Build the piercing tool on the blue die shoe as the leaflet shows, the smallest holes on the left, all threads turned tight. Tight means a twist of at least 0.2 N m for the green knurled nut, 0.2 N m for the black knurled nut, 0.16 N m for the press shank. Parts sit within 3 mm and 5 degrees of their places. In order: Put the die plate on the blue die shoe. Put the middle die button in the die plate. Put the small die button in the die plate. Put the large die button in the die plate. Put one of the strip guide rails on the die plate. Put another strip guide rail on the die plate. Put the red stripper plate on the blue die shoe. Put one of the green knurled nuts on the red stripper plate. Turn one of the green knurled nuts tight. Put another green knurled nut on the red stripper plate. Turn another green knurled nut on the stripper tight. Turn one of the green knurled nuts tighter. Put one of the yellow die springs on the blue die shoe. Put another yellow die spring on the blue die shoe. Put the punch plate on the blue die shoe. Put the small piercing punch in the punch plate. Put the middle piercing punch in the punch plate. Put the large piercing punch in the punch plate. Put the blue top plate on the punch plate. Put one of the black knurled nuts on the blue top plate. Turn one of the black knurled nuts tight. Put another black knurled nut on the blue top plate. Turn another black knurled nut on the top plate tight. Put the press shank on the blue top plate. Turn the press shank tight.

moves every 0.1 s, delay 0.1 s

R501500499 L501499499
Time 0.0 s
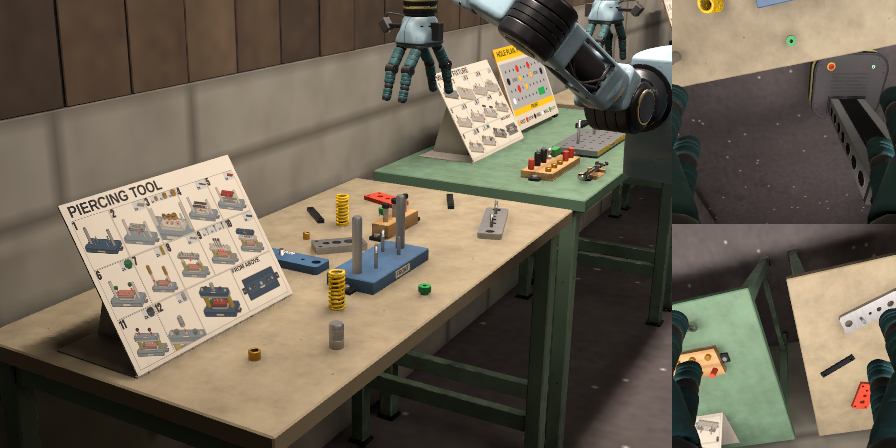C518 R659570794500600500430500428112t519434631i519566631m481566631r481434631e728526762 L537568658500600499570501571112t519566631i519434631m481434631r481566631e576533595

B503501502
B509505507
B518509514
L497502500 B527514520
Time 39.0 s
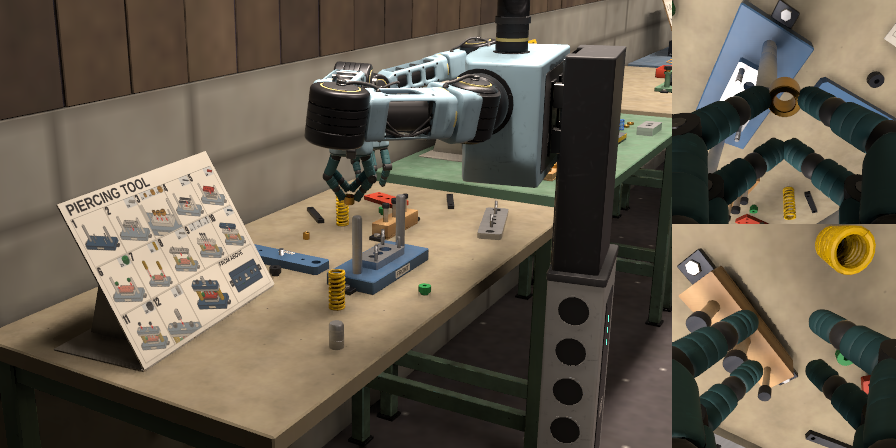C518 R519638768500600500457500590030t519477631i519523631m481523631r481477631e587572801 L506619671497599516400496501014t519515630i519485631m481495627r481506627e500565584

L533548560505489498500
L529554549505491498500
L522555537
L515546522503496499500e493523529
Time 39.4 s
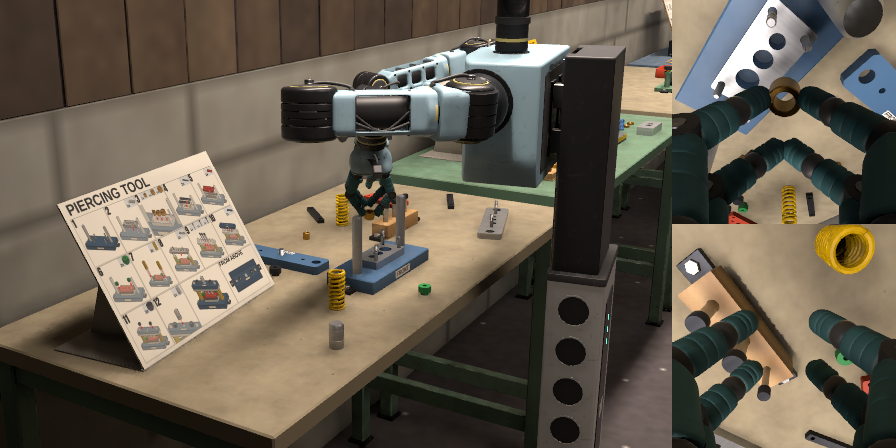C518 R519639768500600500457500590030t519477631i519523631m481523631r481477631e587572801 L516634690497598519401499489014t519515630i519485631m481495627r481506627e489569607

L509535510
L505520503502499500500
L502510500
hold
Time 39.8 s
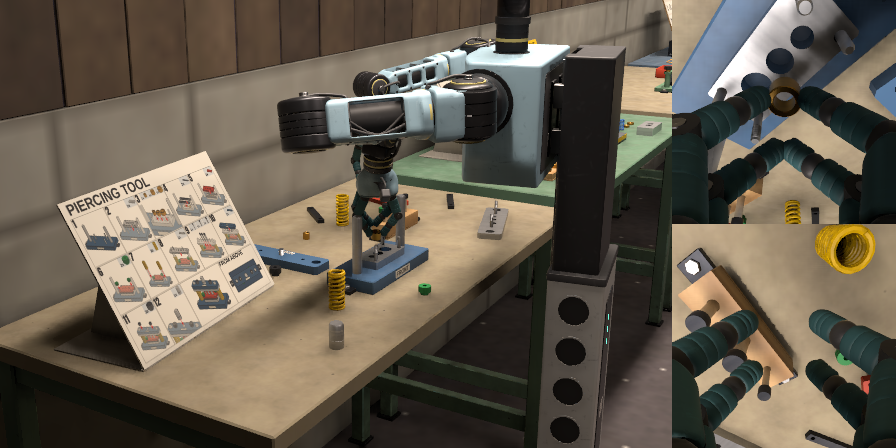C518 R519639768500600500457500590030t519477631i519523631m481523631r481477631e588572801 L519644694497598521401500486014t519515630i519485631m481495627r481506627e487575615

hold
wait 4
L500500498
hold
hold
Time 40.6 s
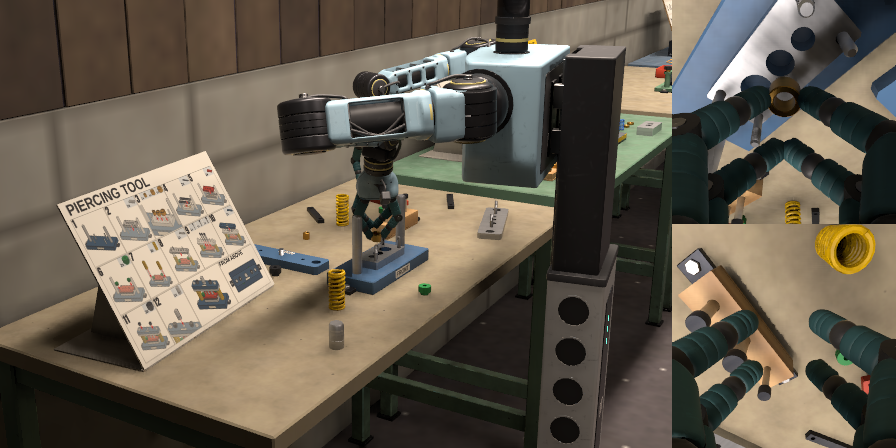C518 R519639768500600500457500590030t519477631i519523631m481523631r481477631e588572801 L519645694497598522401500486014t519515630i519485631m481495627r481506627e487576615

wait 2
L502502499
L502504499
L504508498
L504510498
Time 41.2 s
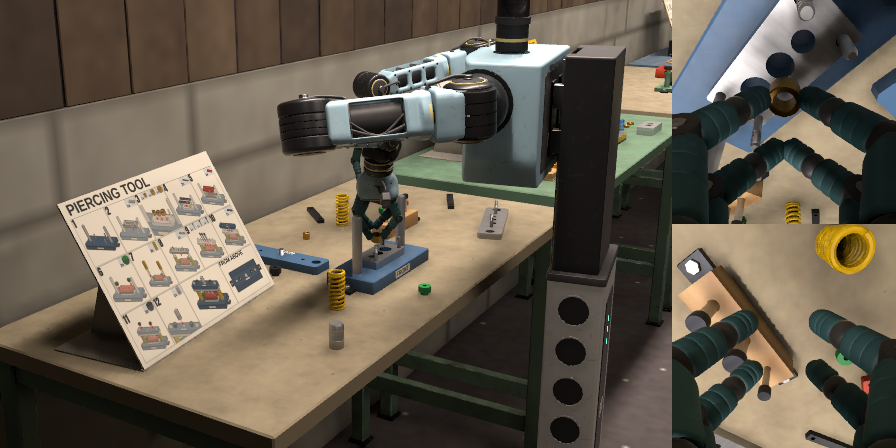C518 R519639768500600500457500590030t519477631i519523631m481523631r481477631e588572801 L519646694497598522401500486014t519515630i519485631m481495627r481506627e487576615

L504511498
L502509499
L501508499
L501507499
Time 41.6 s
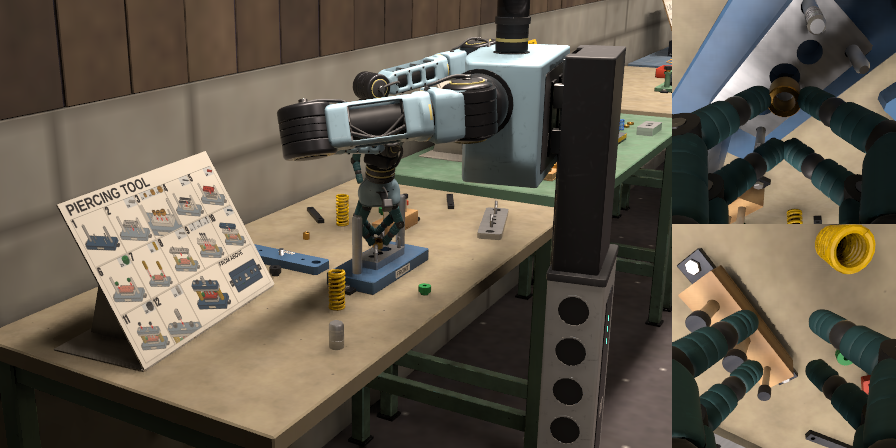C518 R519638768500600500457500590030t519477631i519523631m481523631r481477631e588572801 L520649693497598522401500486014t519515630i519485631m481495627r481506627e487578615

L501506499
L501504499
L501503498
L501502498498500500500
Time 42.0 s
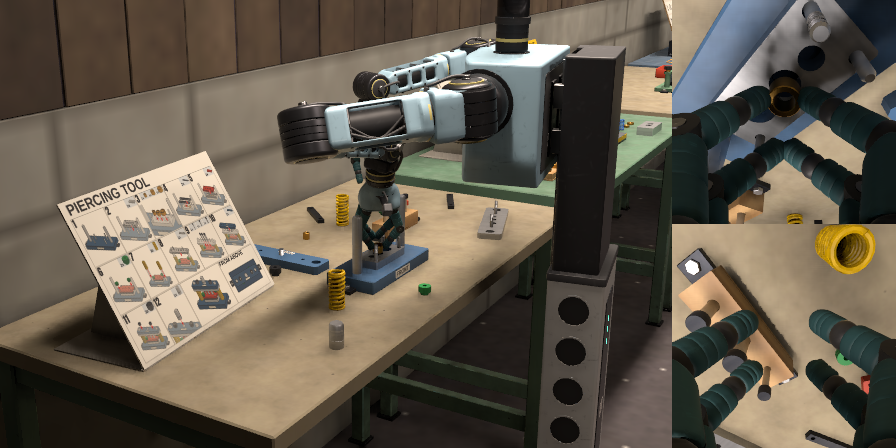C518 R519639768500600500457500590030t519477631i519523631m481523631r481477631e588572801 L520651693497598522401500486014t519515630i519485631m481495627r481506627e488579615

L501502497496500499500
L501502498494500499500
L500502499492500499500
L500502501491500499500
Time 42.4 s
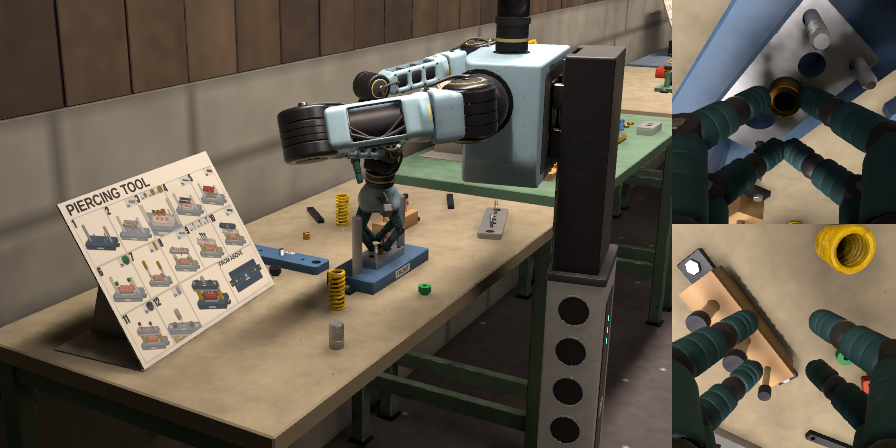C518 R519638768500600500457500590030t519477631i519523631m481523631r481477631e588572801 L520652693497598519401500486014t519515630i519485631m481495627r481506627e487579617

L500503502490500499500
L500503503489500498500
L501502503490500498500
L501501503492500499500
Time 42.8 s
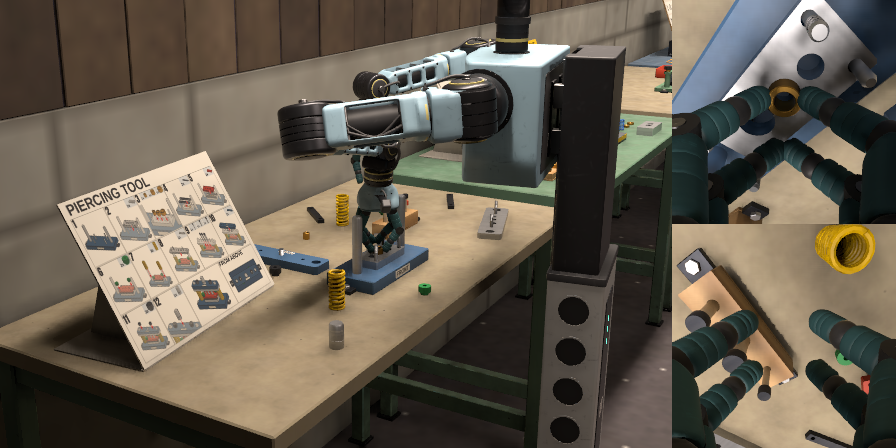C518 R519639768500600500457500590030t519477631i519523631m481523631r481477631e588572801 L519653693499600508401500486014t519515630i519485631m481495627r481506627e487579623

hold
hold
L501500500499500500500
hold
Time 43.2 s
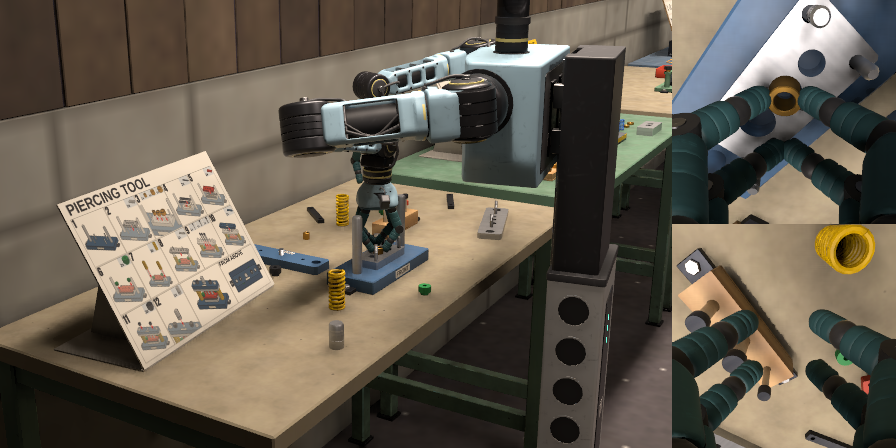C518 R519639768500600500457500590030t519477631i519523631m481523631r481477631e588572801 L519654694500600501401500486014t519515630i519485631m481495627r481506627e487579627

hold
L501500499
Lt500493498i500512495m500506497r500494497
Lt499500500i500499500m500501500r500501500
